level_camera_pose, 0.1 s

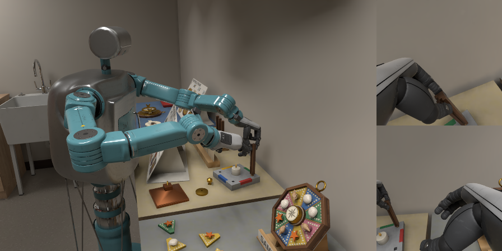R 125 397 907, 9 71 70, 99 0 -14, 52, tips 16 13 124, 21 80 125, 4 80 125. L 256 486 1138, 10 98 -19, -91 1 -42, 3, tips 15 -32 124, 16 -56 125, 6 -44 65. Base. Camera 648, -1 32 95, 100 4 0
R531599477509571570599500486052t500500500i500500500m500500500 L564621535510598481409501458003t500500500i500500500m500500500 B500500500

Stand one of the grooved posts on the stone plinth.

Rt500499500 L564623535510598481409501458000t503477492i504522490m500500501
